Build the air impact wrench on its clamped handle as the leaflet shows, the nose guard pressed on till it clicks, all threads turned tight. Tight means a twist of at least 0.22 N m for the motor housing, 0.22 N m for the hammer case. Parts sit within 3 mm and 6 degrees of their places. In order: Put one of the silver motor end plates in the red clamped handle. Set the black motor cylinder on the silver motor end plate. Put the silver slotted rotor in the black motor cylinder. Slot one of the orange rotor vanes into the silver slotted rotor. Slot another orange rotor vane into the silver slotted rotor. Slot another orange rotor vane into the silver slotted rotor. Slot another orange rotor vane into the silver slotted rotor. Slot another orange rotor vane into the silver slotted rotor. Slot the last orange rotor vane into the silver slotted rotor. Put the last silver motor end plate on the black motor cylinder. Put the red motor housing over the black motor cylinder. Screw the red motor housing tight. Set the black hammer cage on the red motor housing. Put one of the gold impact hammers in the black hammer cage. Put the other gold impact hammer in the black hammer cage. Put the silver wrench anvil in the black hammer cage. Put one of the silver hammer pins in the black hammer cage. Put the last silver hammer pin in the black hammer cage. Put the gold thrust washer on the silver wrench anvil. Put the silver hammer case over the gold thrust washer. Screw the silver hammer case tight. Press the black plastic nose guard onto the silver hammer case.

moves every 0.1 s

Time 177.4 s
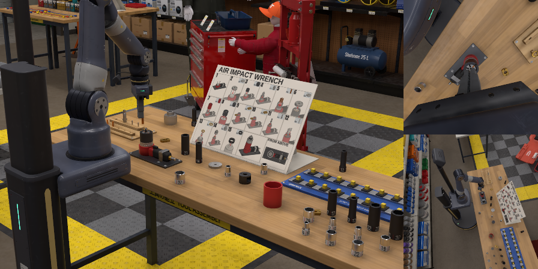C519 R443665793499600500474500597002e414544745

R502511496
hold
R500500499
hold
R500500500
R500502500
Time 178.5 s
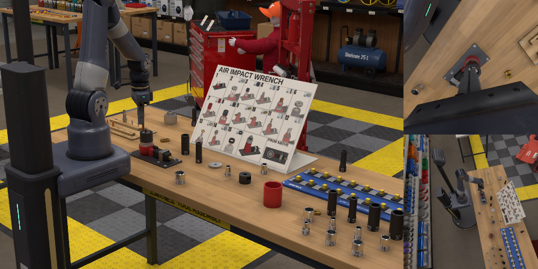C519 R443671792500600500473500596002e417545749

R500505499
R500505499
R500505499
R500505500
R501506500
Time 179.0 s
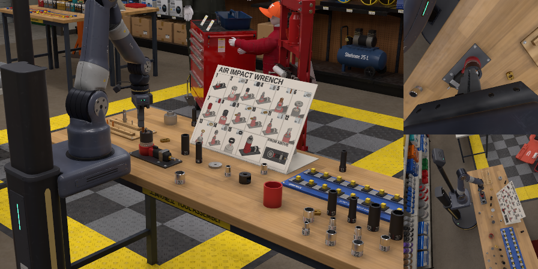C519 R443674792500600500473500596002e418546751

R501506499
R500505499
R500505499
R500505500
R500505500
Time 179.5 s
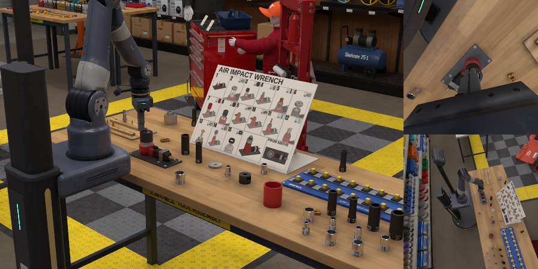C519 R443677792500600500473500596002e420547754

R500506499
R500505499
R500503499
hold
hold
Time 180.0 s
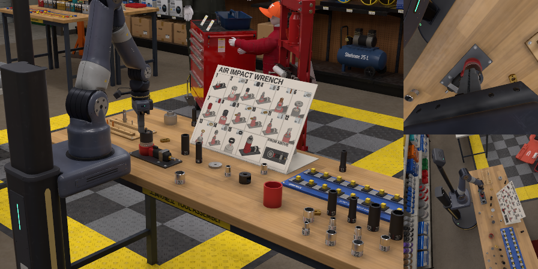C519 R443679792500600500473500596002e421548756

R500499499500499500510
R500499500500499500507
hold
hold
R500500499
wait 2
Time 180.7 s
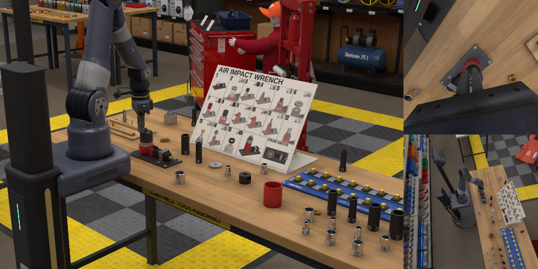C519 R443679792500600500472500596008e421548756

R501489499
R500479501
R497476507501501500500
R493479514500503500500
R488488524500506500500
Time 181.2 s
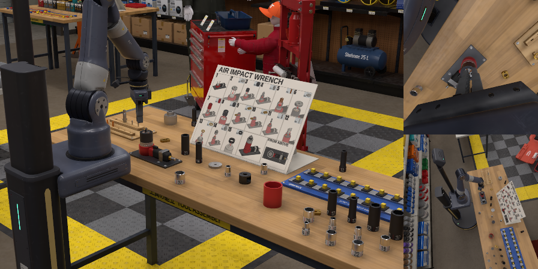C519 R442670795500600500474500597008e416546750

R483497533500509500509
R480503540500514500500
R477504546500519500500
R475505549500523500500
R475505549501525501500
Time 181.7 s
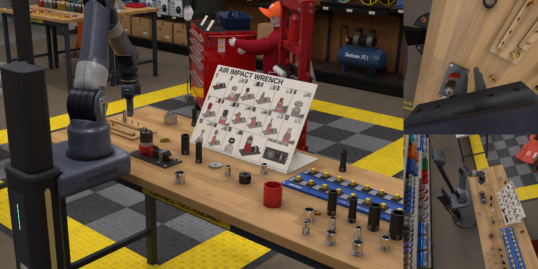C519 R429671820500600499509501600017e415550764

R475505550501526501500
R476504549501526500500
R476504548501525500500
R476504549501525500500
R475505549500523500500
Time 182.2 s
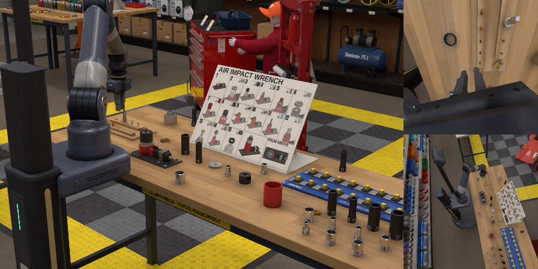C519 R416673848500600500553500584017e411559782

R476505547500520501500
R480505540501515501500
R484508533501510500500
R488516523501506500500
R493525513
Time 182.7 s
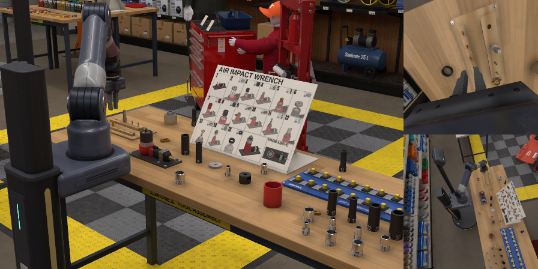C519 R407680867500600499570500571017e407572797

R497531505
R499532501
R500527499
R500520499
R500510499
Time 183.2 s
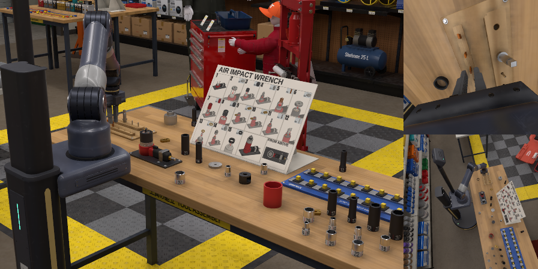C519 R407694868500600500570500571017e406580804

R500502499500500500483
hold
hold
hold
hold
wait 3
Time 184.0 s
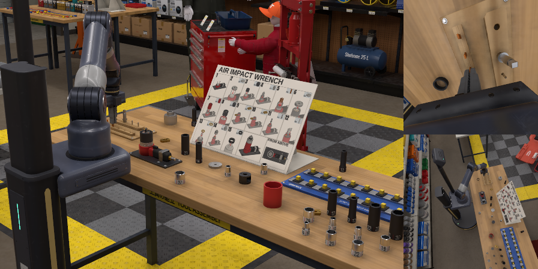C519 R407694868500600500570500571002e406580805

R500499498
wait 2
R500488498
R500475498
R500462498
R501454498
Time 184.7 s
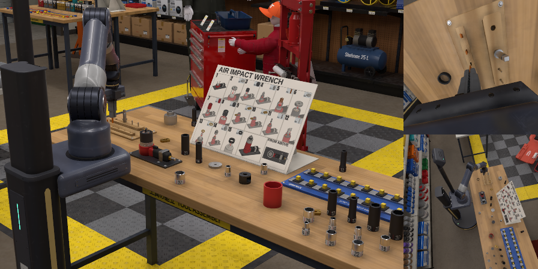C519 R406687867500600500570500571002e406575801

R503455494
R506461488500501500500
R511471478500504500500
R516480469500507500500
R521489461500512500500
